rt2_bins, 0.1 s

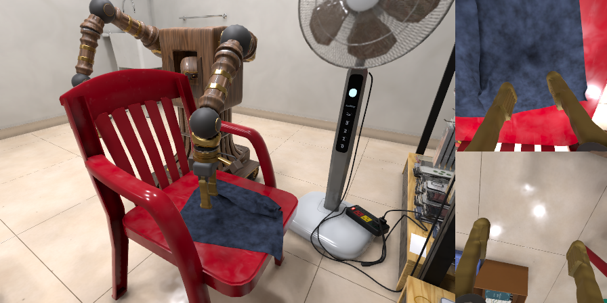R 475 -239 453, 0 0 -100, 0 100 0, 100. L 556 450 436, -2 0 -100, 94 34 -2, 42. Camera 987 797 826, -75 -50 -42, -56 83 0

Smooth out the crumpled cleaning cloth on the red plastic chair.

0 128 128 128 128 128 128 0 134 120 121 128 128 128 141
